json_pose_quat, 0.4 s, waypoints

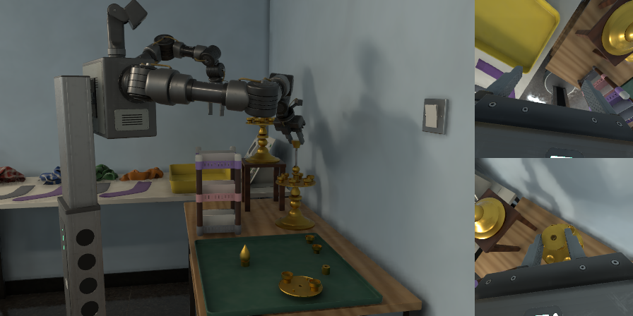R 675 -280 349, 59 25 -76, 40 -92 1, 39. L 588 243 438, 0 0 -100, 0 -100 0, 110. Base. Camera -355 -1553 545, 50 85 -16, 86 -51 0
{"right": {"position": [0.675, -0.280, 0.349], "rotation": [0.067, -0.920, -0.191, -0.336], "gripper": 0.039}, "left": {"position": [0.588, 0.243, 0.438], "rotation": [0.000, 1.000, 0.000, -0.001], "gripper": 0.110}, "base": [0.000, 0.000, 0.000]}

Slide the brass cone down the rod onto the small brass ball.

{"right": {"position": [0.675, -0.281, 0.301], "rotation": [0.067, -0.920, -0.189, -0.336], "gripper": 0.000}, "left": {"position": [0.587, 0.243, 0.438]}}
